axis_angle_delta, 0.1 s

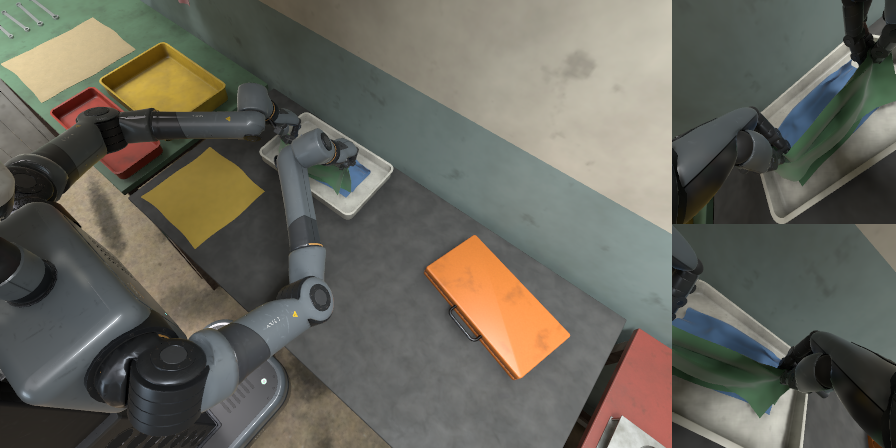R 692 6 104, 2 -1 -100, 100 1 2, 0, tips 14 54 121, 25 63 126, 6 70 122, -14 43 56. L 665 188 86, -16 0 -99, -99 -1 16, 0, tips 9 -53 120, 24 -52 125, 6 -71 122, -14 -43 56. Base. Camera 194 -430 977, 36 32 -88, 67 -74 0

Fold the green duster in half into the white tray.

right position: -0.1 0.0 0.8; thumb: 0.7 2.2 -1.2; index: -0.2 -2.0 -0.7; middle: 0.0 -0.5 -0.2; ring: 0.0 0.0 0.0
left position: -0.1 0.0 0.6; thumb: 1.1 -2.4 -1.3; index: -0.2 2.2 -1.0; middle: 0.0 0.1 0.0; ring: 0.0 0.0 0.0
base: 0.0 0.0 0.0
